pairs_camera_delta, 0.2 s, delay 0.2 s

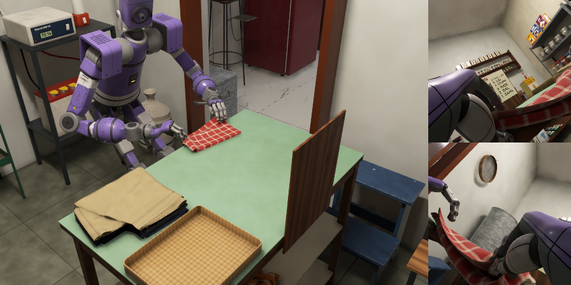R -135 -24 1811, 83 52 23, 55 -67 -50, 0, tips 16 40 126, 22 52 126, 7 51 127, -12 45 119. L 19 -100 1909, 22 91 -36, -12 39 91, 33, tips 15 -23 125, 21 -71 125, 4 -70 125, -13 -70 122. Base. Camera 1766, -2 -84 -54

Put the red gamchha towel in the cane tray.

R: thumb thumb_x=+4 thumb_y=+42 thumb_z=-21 index index_x=-4 index_y=-24 index_z=-11 middle middle_x=-2 middle_y=-14 middle_z=-8 ring ring_x=+0 ring_y=+0 ring_z=+0 | L: position x=-2 y=+0 z=+4 grip=-15 thumb thumb_x=+0 thumb_y=-9 thumb_z=-1 index index_x=+0 index_y=+7 index_z=+0 middle middle_x=+0 middle_y=+8 middle_z=+0 ring ring_x=+0 ring_y=+8 ring_z=+0 | base forward=+0 left=+0 turn_left=+0.0
